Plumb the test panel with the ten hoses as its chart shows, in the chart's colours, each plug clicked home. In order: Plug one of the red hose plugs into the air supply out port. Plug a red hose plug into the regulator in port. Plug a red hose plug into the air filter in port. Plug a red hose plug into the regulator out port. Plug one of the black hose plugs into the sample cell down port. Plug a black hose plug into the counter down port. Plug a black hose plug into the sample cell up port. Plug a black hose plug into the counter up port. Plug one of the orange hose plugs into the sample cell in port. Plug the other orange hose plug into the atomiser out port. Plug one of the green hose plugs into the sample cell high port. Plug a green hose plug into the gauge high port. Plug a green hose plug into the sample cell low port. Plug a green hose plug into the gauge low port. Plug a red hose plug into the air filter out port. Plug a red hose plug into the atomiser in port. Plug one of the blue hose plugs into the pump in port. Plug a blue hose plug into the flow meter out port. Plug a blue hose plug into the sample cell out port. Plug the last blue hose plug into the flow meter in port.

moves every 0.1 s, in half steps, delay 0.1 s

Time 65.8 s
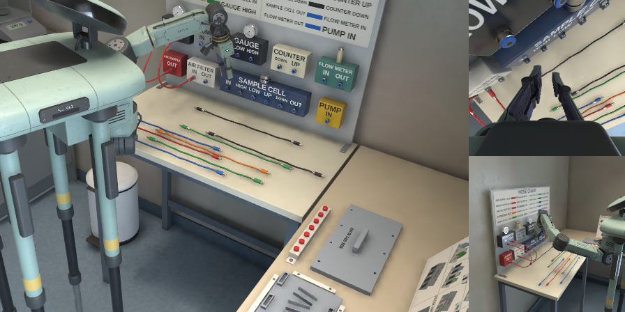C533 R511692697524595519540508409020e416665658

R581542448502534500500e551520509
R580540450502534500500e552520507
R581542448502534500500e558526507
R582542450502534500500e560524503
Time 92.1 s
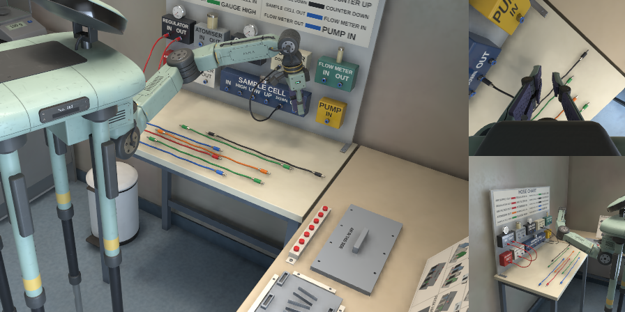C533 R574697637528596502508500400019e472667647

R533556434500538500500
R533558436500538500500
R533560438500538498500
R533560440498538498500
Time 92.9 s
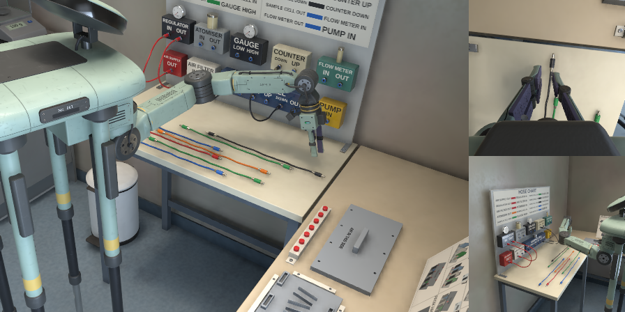C533 R587720613526596488457500410019e485681641

R511520479500512500500
R504508492500506500500
hold
hold
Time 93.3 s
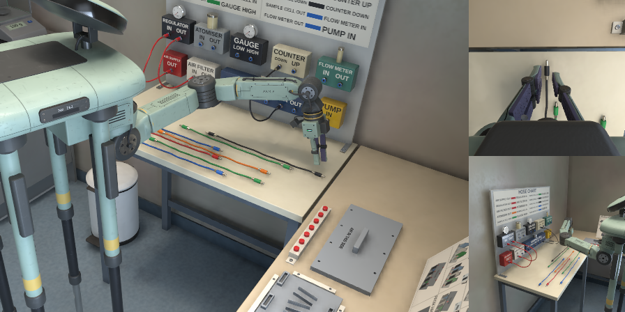C533 R589724609525596485449500414019e488685639

hold
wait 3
R502508500
R504518500
R506530498
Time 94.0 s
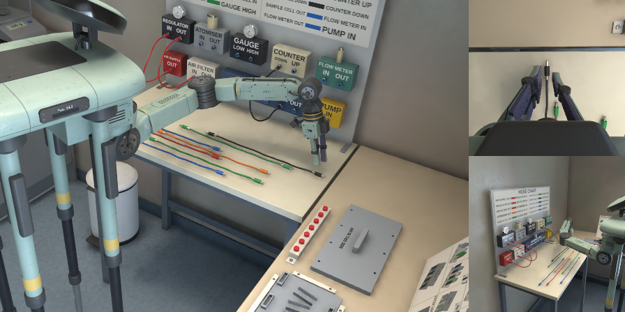C533 R589725609525596485449500414019e488685639

R506538496
R504536496
R502526498
R500520500e494504504
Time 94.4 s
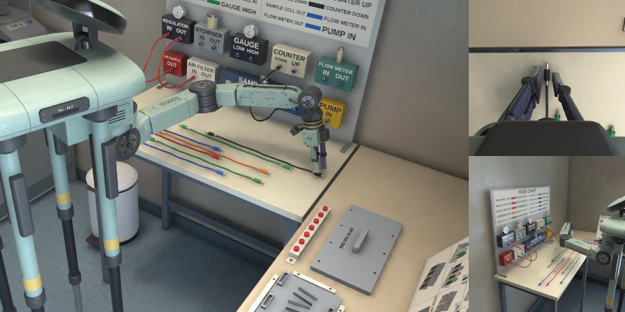C533 R590732609525596485449500414019e489689639

R500518502
R500514502
R500510500
hold
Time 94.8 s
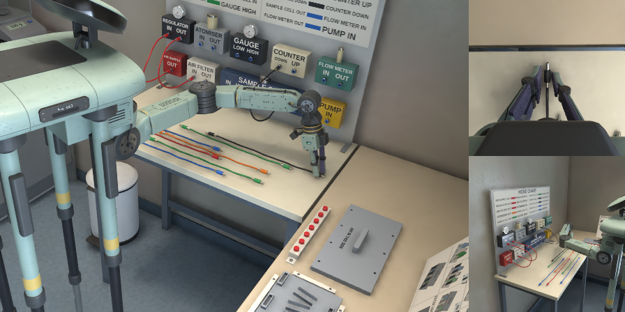C533 R590736609525596485449500414019e488690640

R500502498500500500480
R500504500
hold
hold
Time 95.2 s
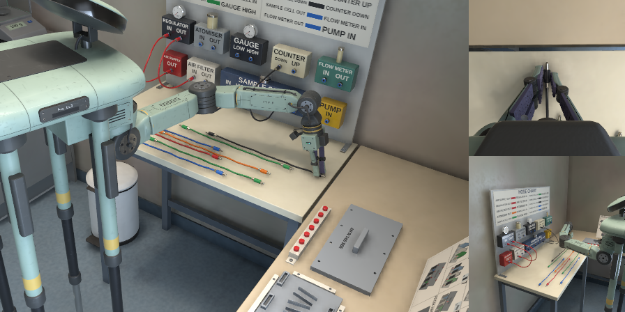C533 R590736609525596485449500414013e488690640

hold
hold
hold
hold
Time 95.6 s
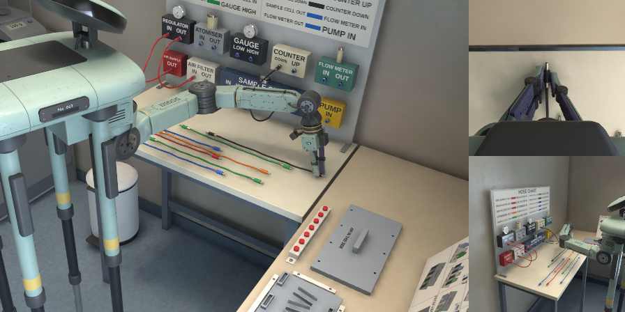C533 R590736609525596485449500414012e488690640

hold
hold
R500496498
R498486498
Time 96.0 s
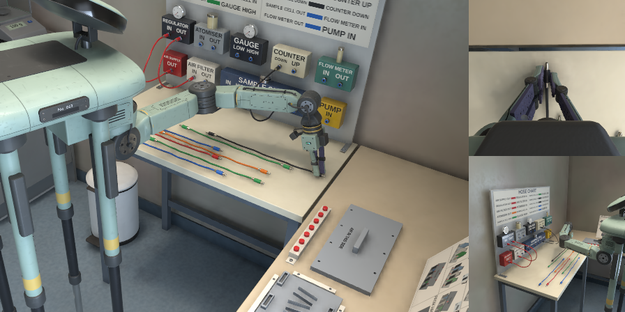C533 R590736609525596485449500414011e488690640

R494472500500498500500
R484462503500494500500
R466460508500488500500
R449462513498480500500e456476534
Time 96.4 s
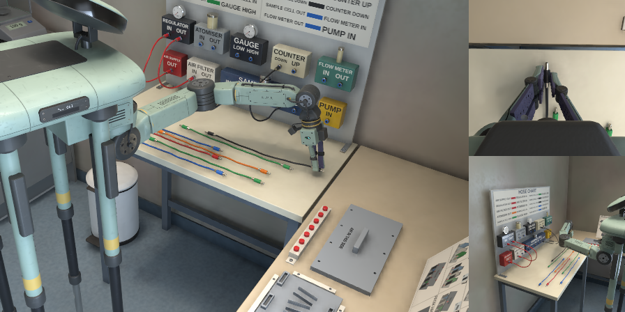C533 R588730609526596486452500412011e487688641

R427468516498472502500e440476543
R413474516496468502500e426480548
R409478517496466502500
R407478519496464504500
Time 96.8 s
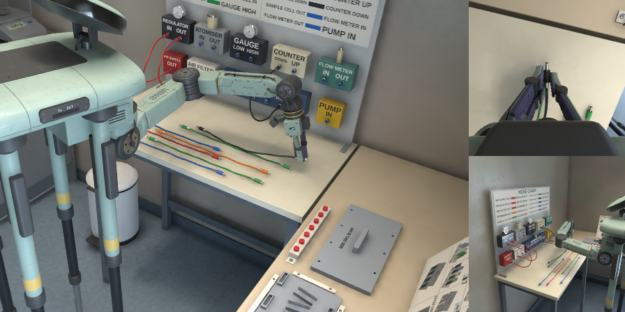C533 R569722613529595491475499403011e470683652

R407478521496464504500
R411480523496466502500e419482530
R413482528494464500500e417482526
R422484534492464500500e419490522
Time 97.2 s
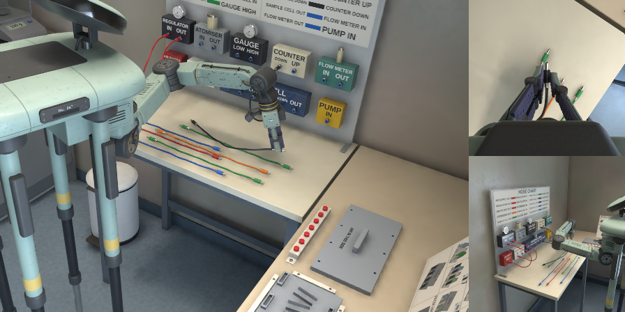C533 R552718617530595496498497400011e456680658

R426486540492466500500
R428488546492466500500
R428488550492464500500
R434488549492464498500e418500506
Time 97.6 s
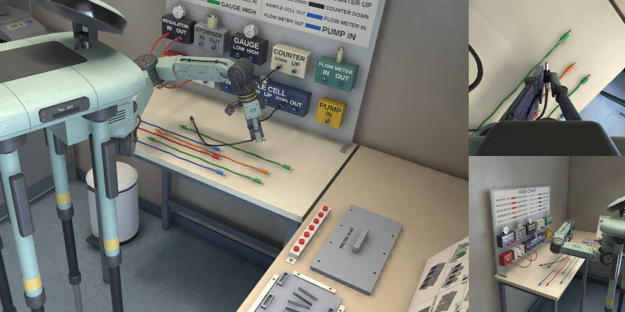C533 R535715626532595499525491404011e438679662

R445490553492464498500e424498502
R461492558492466498500e442500499
R485494567494468498500
R506496574496468496500
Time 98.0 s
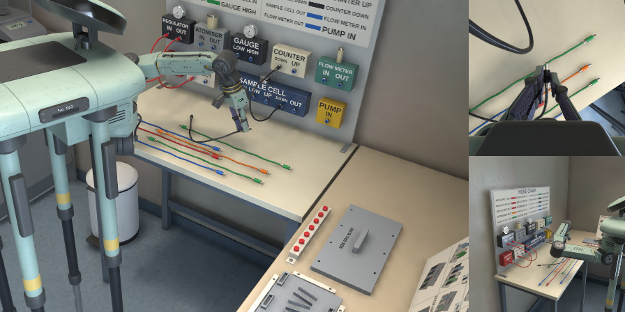C533 R525713638533594502549484414011e422680663

R520498579496468496500
R528498581496468496500e510496499
R532500582496470496500e516492499
R532500582498470496500
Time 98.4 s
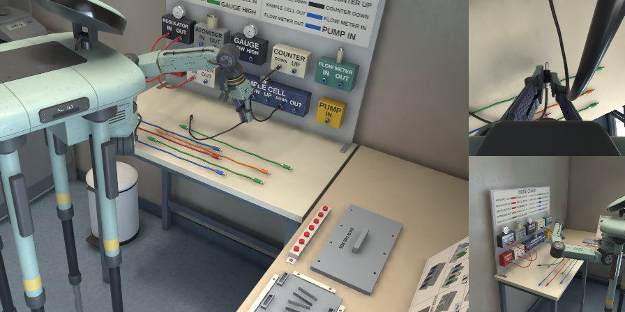C533 R529713656535594506567480429011e421680663

R532498582498470496500
R532500580498470496500
R530500571498476496500
R527500563500482496500e524496499
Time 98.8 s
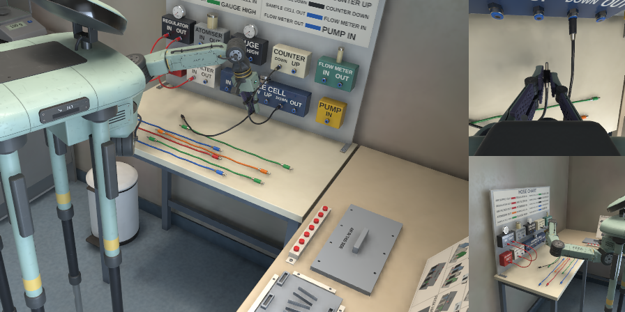C533 R537713675535593511582476448011e428680663

R523500549500490496500
R520498535500494498500
R513500521
R509500514502500500500
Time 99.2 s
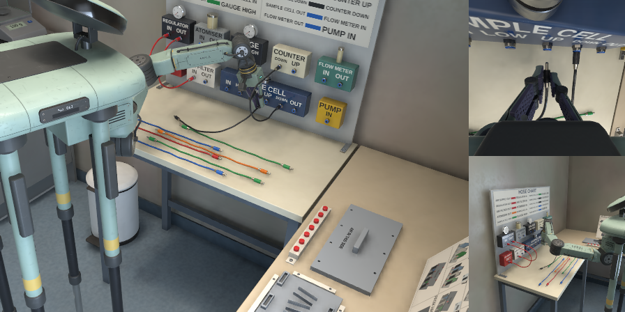C533 R541713683536593512584474452011e432680663

hold
hold
hold
hold
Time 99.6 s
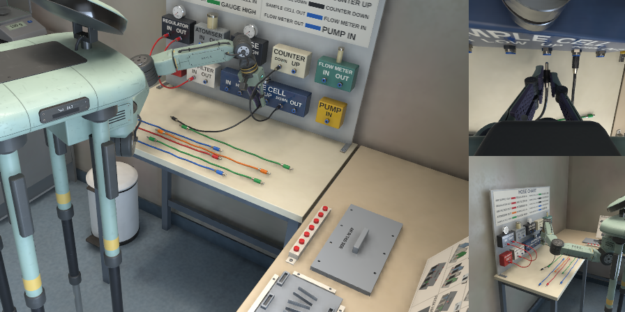C533 R541713684536592513584475452011e433680663

hold
hold
hold
hold
